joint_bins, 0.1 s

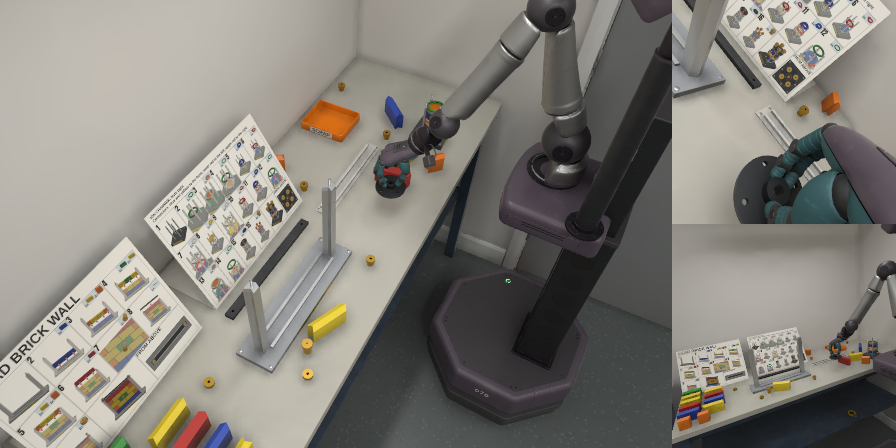R joints -8 21 20 128 53 -10 -54, 436 190 108, 1 0 -100, 93 38 1, 19, tips 15 28 124, 24 63 126, 6 62 125, -10 43 56, -22 42 51. Torso joints 689. Base. Camera -4 1250 1258, 33 -56 -76, -86 -51 0

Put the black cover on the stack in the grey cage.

160 127 151 129 114 137 125 11 128 128 128 128 128 128 128 128 128 128 128 128 128 128 128 128 128 128 128
